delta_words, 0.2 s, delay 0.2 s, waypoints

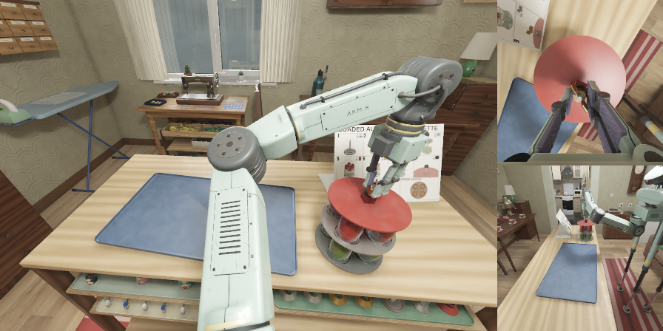R 314 319 375, 0 100 0, 34 0 -94, 23. Base. Camera 564, 0 57 82, 100 0 0

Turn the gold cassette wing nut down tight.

R left 2 up 2 cw 2 open 26 B500500500
